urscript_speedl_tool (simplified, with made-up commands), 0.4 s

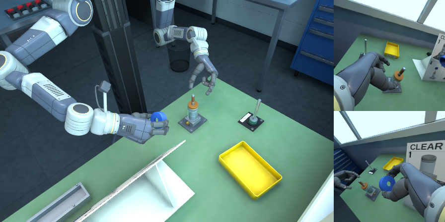R -71 549 472, 48 58 65, 81 -1 -59, 46, tips 15 15 124, 24 76 125, 6 77 125, -10 43 56, -22 42 51. L 85 604 671, -44 62 -65, -82 0 57, 38, tips 15 -10 125, 15 -83 125, 6 -43 74, -10 -40 66, -21 -40 60. Base. Camera 751, -5 73 68, 100 7 0

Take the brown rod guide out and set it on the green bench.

right: speedl(in_tool([-0.004, 0.002, -0.002, -0.03, 0.01, 0.04]), a=5)
right: rq_move(171)
right: set_thumb([0.000, 0.000, 0.000])
right: set_index([0.000, 0.000, 0.000])
right: set_middle([0.000, 0.000, 0.000])
right: set_ring([0.000, 0.000, 0.000])
right: set_little([0.000, 0.000, 0.000])
left: speedl(in_tool([0.002, 0.003, 0.007, 0.01, 0.02, -0.02]), a=5)
left: rq_move(153)
left: set_thumb([0.000, 0.000, 0.000])
left: set_index([0.000, 0.000, 0.000])
left: set_middle([0.000, 0.000, 0.000])
left: set_ring([0.000, 0.000, 0.000])
left: set_little([0.000, 0.000, 0.000])
set_base([0.000, 0.000, 0.000])
